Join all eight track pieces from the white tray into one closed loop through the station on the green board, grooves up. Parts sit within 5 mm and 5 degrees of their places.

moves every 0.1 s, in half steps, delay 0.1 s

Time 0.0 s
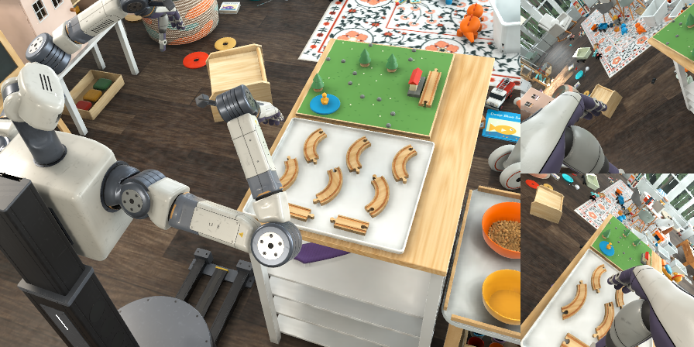C546 R466746518500600500539500592096t515488623i521606624m504606625r487607622l472604602e476748433 L402728618500600500461500408096t515512623i521394624m504394625r487393622l472396602e317715592

hold
B501500498
B502500493
B504500486
B507500479
B510500472
B512501464
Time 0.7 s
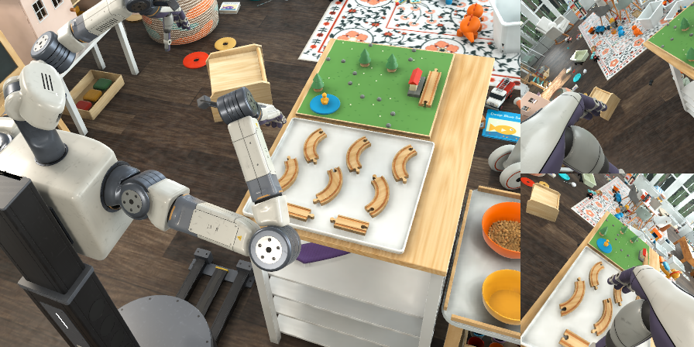C546 R468746515500600500542500591096t515488623i521606624m504606625r487607622l472604602e475748430 L408728617500600500458500409096t515512623i521394624m504394625r487393622l472396602e322715594

B515501458
B517501452
B520502446
B522504440
B525505434
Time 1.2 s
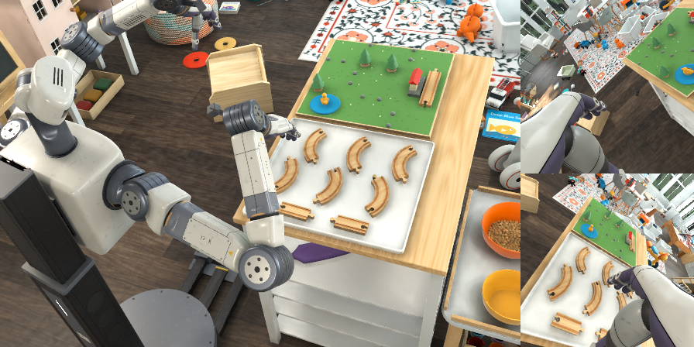C546 R476746503500600500556500583096t515488623i521606624m504606625r487607622l472604602e469748417 L432728613500600500445500417096t515512623i521394624m504394625r487393622l472396602e343715603

B527506429
B529508425
B531511421
B533514419
B534516415
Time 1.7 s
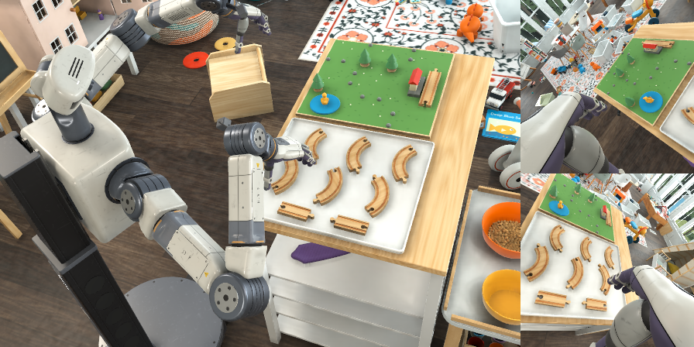C546 R483746482500600500575500566096t515488623i521606624m504606625r487607622l472604602e454748401 L468728600500600500425500434096t515512623i521394624m504394625r487393622l472396602e379715613

B533518414
B532521412
B531524412
B531526411
B529527412
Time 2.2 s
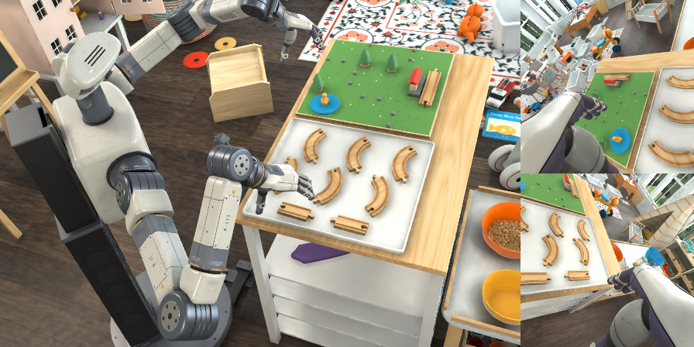C546 R479746460500600500592500540096t515488623i521606624m504606625r487607622l472604602e427748392 L501728577500600500408500460096t515512623i521394624m504394625r487393622l472396602e421715616

B527529412
B524530413
B521530415
B519530417
B516529422
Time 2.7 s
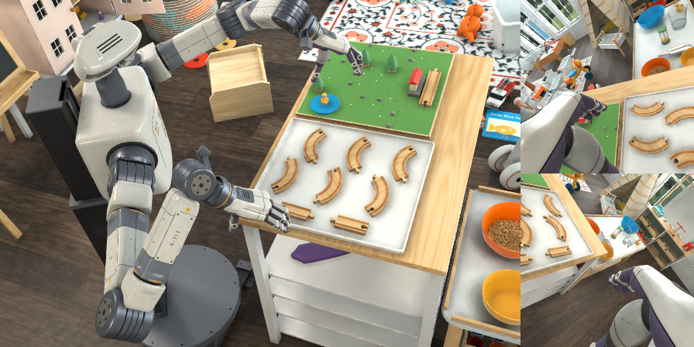C546 R464746444500600500600500510096t515488623i521606624m504606625r487607622l472604602e393748395 L521728548500600500400500490096t515512623i521394624m504394625r487393622l472396602e457715610

B513527426
B510526430
B507524435
B506522439
B505519445
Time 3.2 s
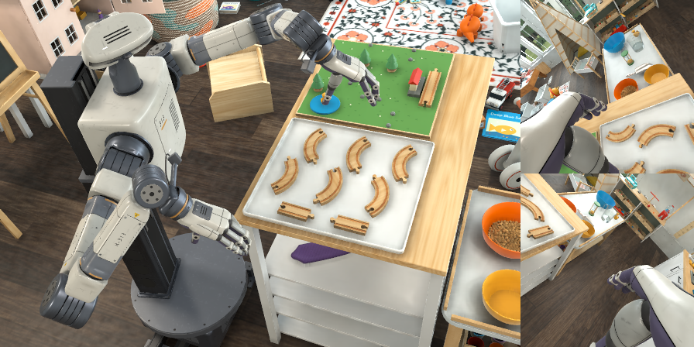C546 R443746436500600500599500483096t515488623i521606624m504606625r487607622l472604602e362748407 L525728521500600500401500517096t515512623i521394624m504394625r487393622l472396602e480715598

B503517451
B502515458
B502512464
B501506471
B500502477
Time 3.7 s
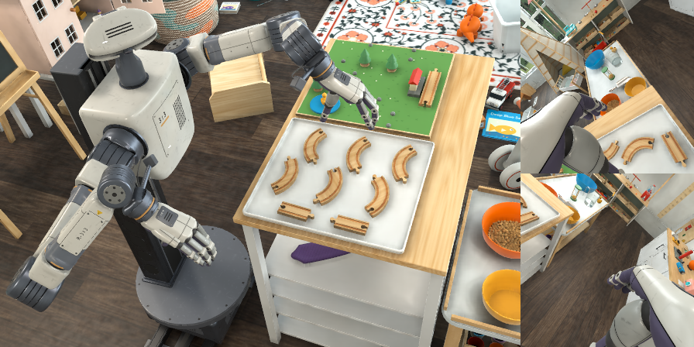C546 R426746433500600500594500467096t515488623i521606624m504606625r487607622l472604602e341748419 L522728503500600500406500533096t515512623i521394624m504394625r487393622l472396602e490715587

B499499485
B500499492
hold
hold
hold
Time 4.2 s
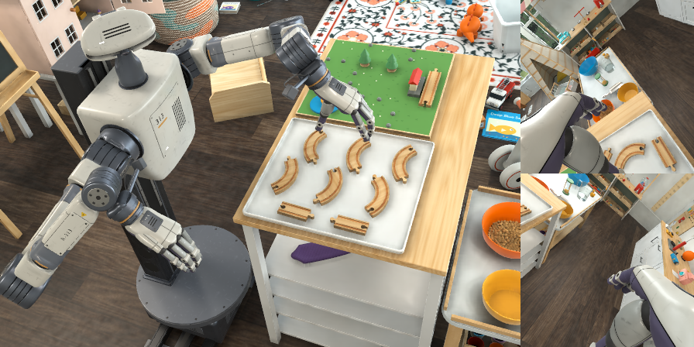C546 R420746431500600500592500462096t515488623i521606624m504606625r487607622l472604602e335748421 L519728496500600500407500538096t515512623i521394624m504394625r487393622l472396602e492715581

hold
hold
hold
hold
hold
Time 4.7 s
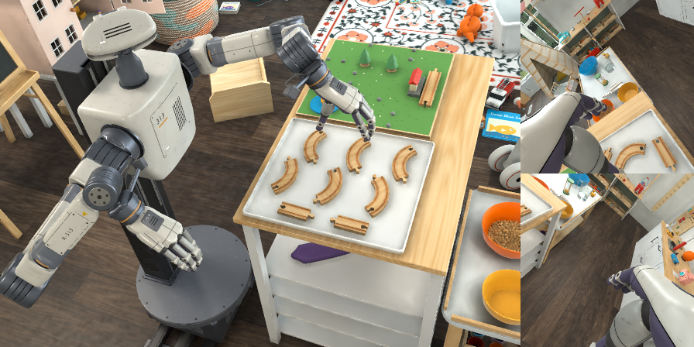C546 R420746431500600500593500462096t515488623i521606624m504606625r487607622l472604602e335748421 L519728496500600500407500538096t515512623i521394624m504394625r487393622l472396602e492715581

hold
hold
R500504500 L500504500
R500510500e500510500 L500510500e500510500
R500514500e500514500 L500514500e500514500
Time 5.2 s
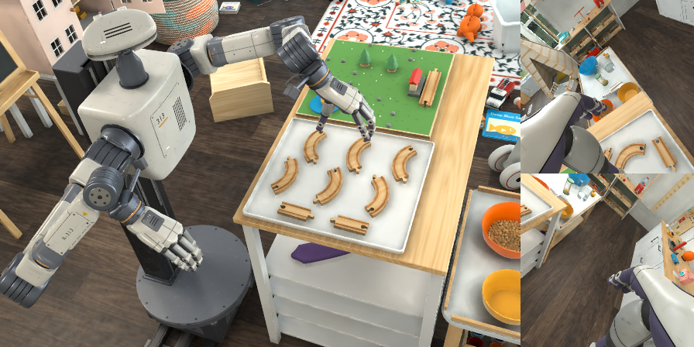C546 R420746431500600500593500462096t515488623i521606624m504606625r487607622l472604602e335748421 L519729496500600500407500538096t515512623i521394624m504394625r487393622l472396602e492715581

hold
hold
L500500500
hold
hold
hold
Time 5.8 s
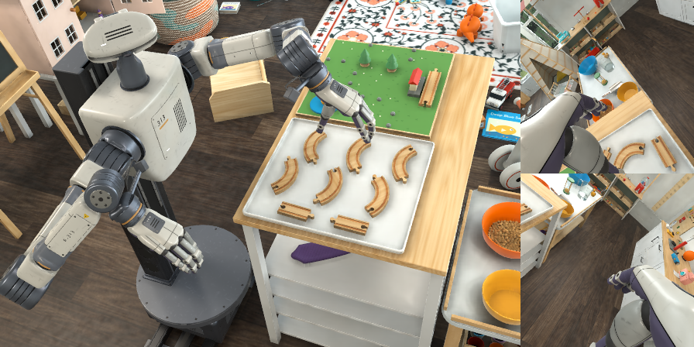C546 R420748431500600500593500462096t515488623i521606624m504606625r487607622l472604602e335750421 L519730496500600500407500538096t515512623i521394624m504394625r487393622l472396602e492717581

hold
Li501500500r500507501l500501501
Li502500500m501500500r500533498l502518507
Lm502500500r502561474l505549500
Li502500500r502553453l507561474
Lr504527453l505541452
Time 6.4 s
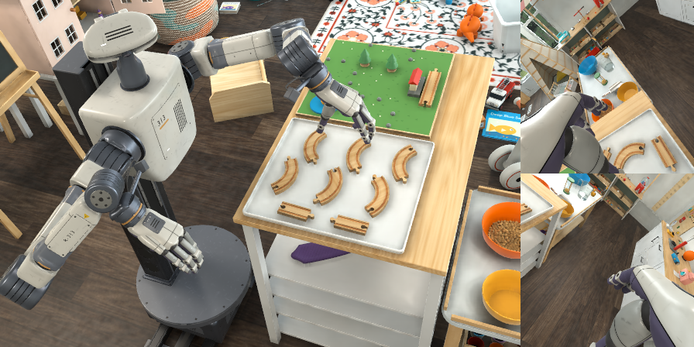C546 R420748431500600500593500462096t515488623i521606624m504606625r487607622l472604602e335750421 L519730496500600500407500538096t515512623i523394624m505394625r487447606l474435607e492717581

Lr502506474l503514463
Lr500501492l500500482
Lr500500495l500499494
L493512508t500490501i500514501m500511500
L478538524503502499500t500488501i500515501m500512500
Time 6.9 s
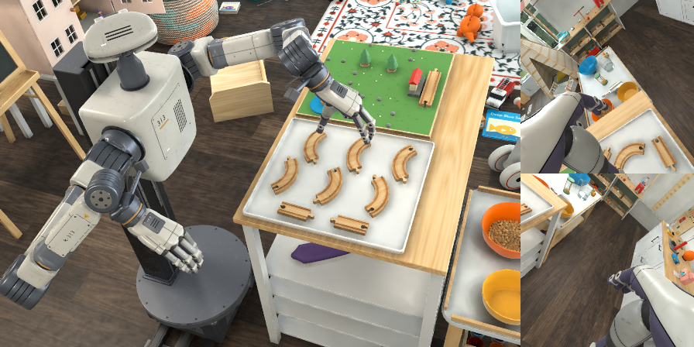C546 R420748431500600500593500462096t515488623i521606624m504606625r487607622l472604602e335750421 L519730496500600500407500538096t515512623i524396625m506394625r490460568l478461560e492717581

L464568544t500486501i500512500m500512500
L454590558505502498500t500488500i500511500m500512500
L448602564505502498500t500488500i500505500m500512500
L445604565505502498500t500495500i500505500m500506500e513552567
L443606566505502498500t500496500i500504500m500505500
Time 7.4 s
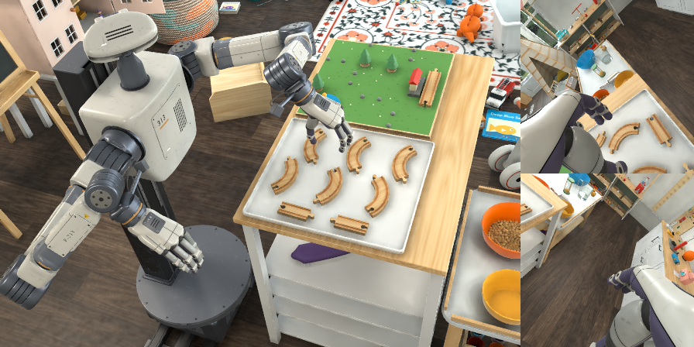C546 R420748431500600500593500462096t515488623i521606624m504606625r487607622l472604602e335750421 L509750509502600503408501539060t515491624i524416626m506416625r490460566l478461559e496728593

L443606566507504498500t500497500i500502500m500502500
L443606566507504498500t501486499i499506500m500507499r500499498l501499498
L445606567507504498500t500497500i500502500m500502500r500499500l501500500
L443604564505502498500t500502500i500499500m501500500
L443604564505502498500i500498500r500500501e491550546
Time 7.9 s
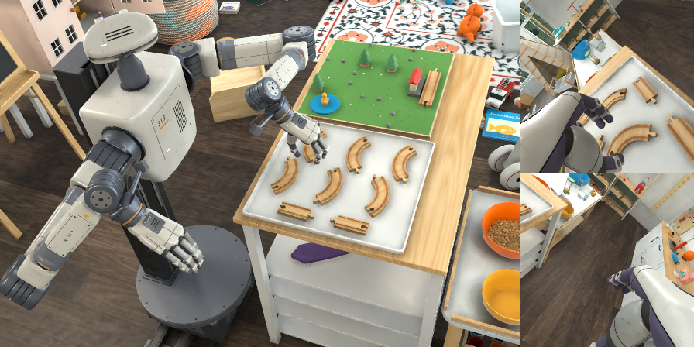C546 R420748431500600500593500462096t515488623i521606624m504606625r487607622l472604602e335750421 L495777526505600508409502542047t516483624i524421626m506421625r490459566l479461559e497742609

L446602563505502498500m500499500e489546545
L452596559505502498500e487546540
L458586548504502500500e487546534
L471574532504502500500e490536520
L485554518e493526512
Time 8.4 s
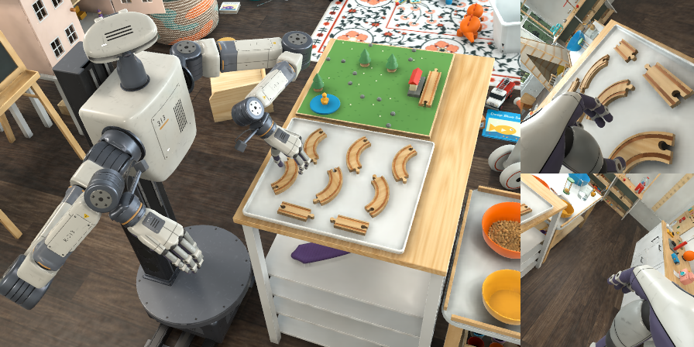C546 R420748431500600500593500462096t515488623i521606624m504606625r487607622l472604602e335750421 L483801540508599511410502544052t515487624i523419626m506420625r490460566l479461559e495754620

L493526506e496516505
Le499508504
hold
hold
L503502499t500497500i500501500m500501500
L503506497t500490499i500505499m500504499r500500498l500500499
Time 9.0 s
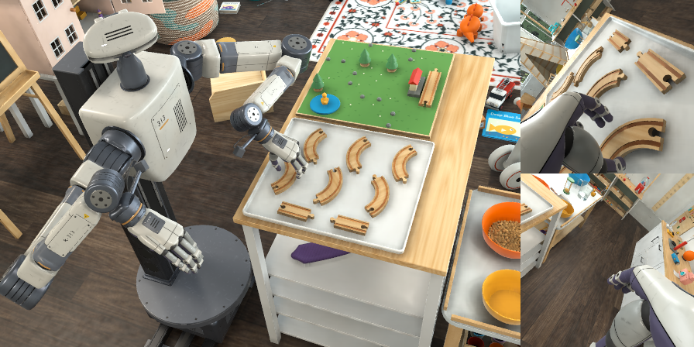C546 R420748431500600500593500462096t515488623i521606624m504606625r487607622l472604602e335750421 L481806542508599512410502544052t515487624i523419626m506420625r490460566l479461559e494758621

L504510500t500496500i500502500m500502500r499500500l499500500
L503512499t500501500i500501500l500500501
L502512501r500500501l500500501
L500512500
L500514500
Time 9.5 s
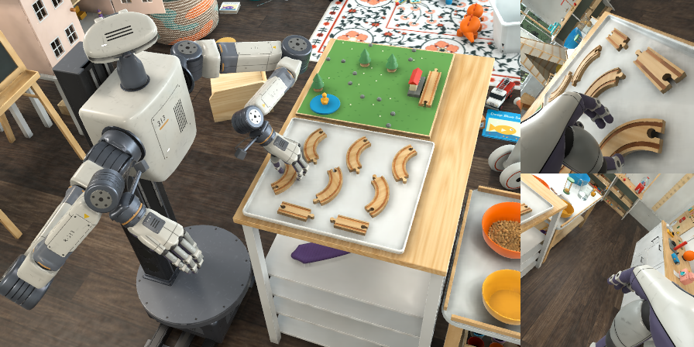C546 R420748431500600500593500462096t515488623i521606624m504606625r487607622l472604602e335750421 L482808541508599512410502544046t515483624i523422625m506422625r490460566l479461560e493759622

L500514500
L500510500
L502506501
L501504498
L500504500
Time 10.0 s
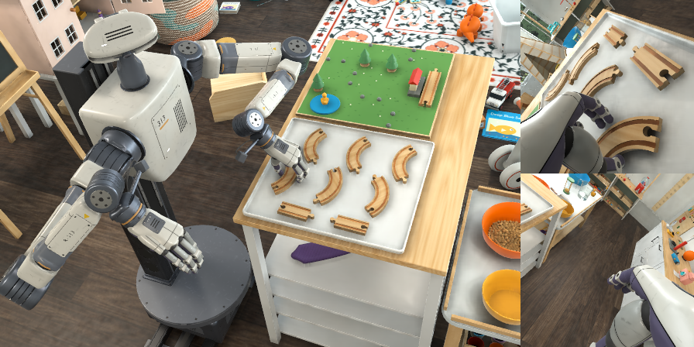C546 R420748431500600500593500462096t515488623i521606624m504606625r487607622l472604602e335750421 L482811541508599512410502544047t515484624i523422625m506422625r490460566l478461560e493761622

L500506500
L500500500
hold
Li501500500
hold
hold
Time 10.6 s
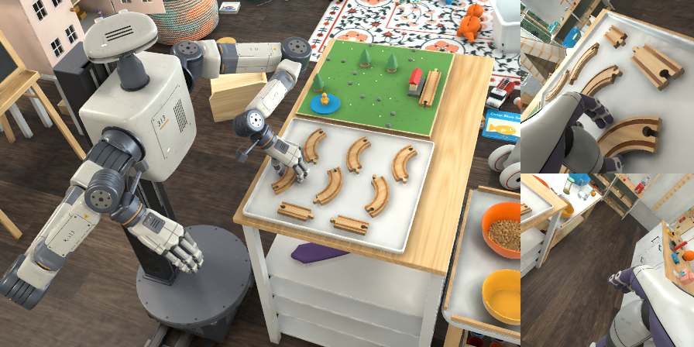C546 R420748431500600500593500462096t515488623i521606624m504606625r487607622l472604602e335750421 L482811541508599512410502544047t515484624i524422625m506422625r490460566l478461560e493761622

hold
Lt500495500i500505500m500505500
hold
Li499505500m500505500
Lt500496500i500505500m500505500
Li500505500m500505500
Lt500501500i500502500m501500500
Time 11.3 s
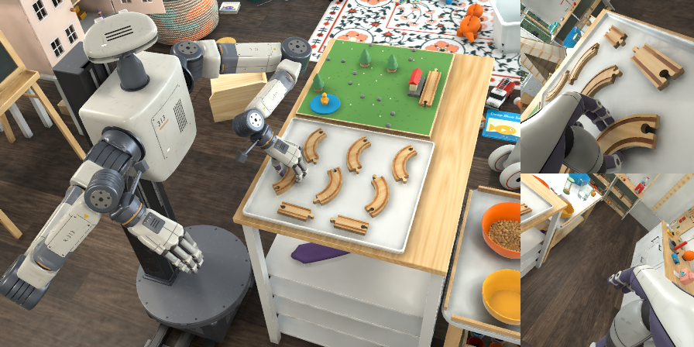C546 R420748431500600500593500462096t515488623i521606624m504606625r487607622l472604602e335750421 L482811541508599512410502544037t515480624i524427625m506428625r490460566l478461560e493761622

Lt500494499i499502499m500502499r500500499l500500499
Lt501487497i499504499m500505498r500500497l501500497
L502498501t501481496i499507498m499508497
L518480509t501483497r500500497l501499497
L540458519500502500500i499509499m500509498r500500497l501499497
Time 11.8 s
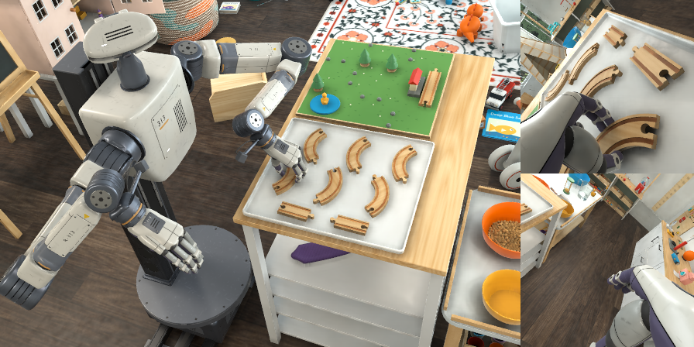C546 R420748431500600500593500462096t515488623i521606624m504606625r487607622l472604602e335750421 L482811541508599512410502544034t515478624i524429625m506429625r490460564l479461557e493761622

L569450533500504500500r500500497
L591456543500508500500r500500497l500500498
L605462551500514500500
L609464552500518500500t501483496i499508498r500499497l500500498
L607466551498522499500e459460579
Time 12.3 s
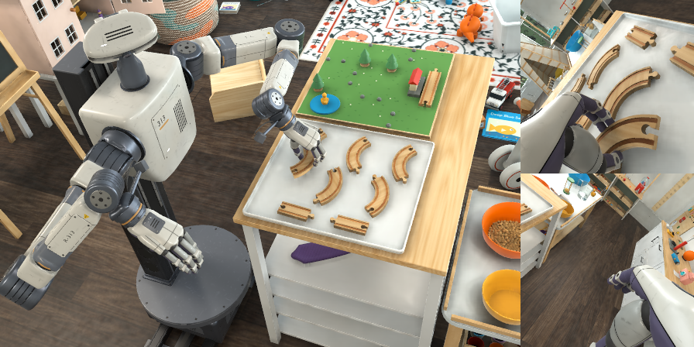C546 R420748431500600500593500462096t515488623i521606624m504606625r487607622l472604602e335750421 L500801549508599512413501549034t515479624i524429626m506429625r490460560l479460554e488752639

L607464550498524499500e463466563
L611462551498526499500r499499498l500499499
L607466551500526500500
L609468552501526498500
L605472551501526498500r500498499l500499499
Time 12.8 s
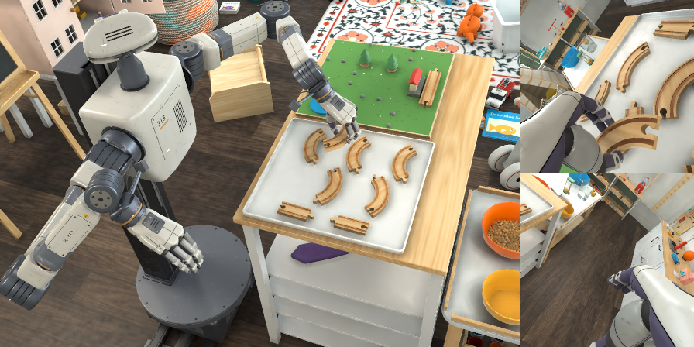C546 R420748431500600500593500462096t515488623i521606624m504606625r487607622l472604602e335750421 L527792562510599509425501566034t515478624i523429625m506429625r490458557l478459552e480745654

L602480547501524498500
L602488547500524500500
L600496547500522500500
L596498545501522498500
L594500546501522498500
